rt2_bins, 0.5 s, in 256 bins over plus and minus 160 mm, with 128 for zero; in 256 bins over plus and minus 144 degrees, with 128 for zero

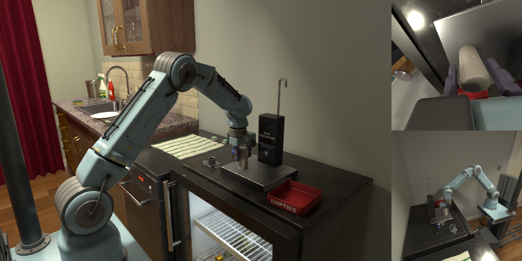R 630 51 84, 0 -1 -100, 100 -2 0, 51. Base. Camera -49 -628 474, 56 78 -28, 80 -59 -4

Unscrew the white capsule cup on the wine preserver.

0 139 144 128 128 128 74 75 128 128 128
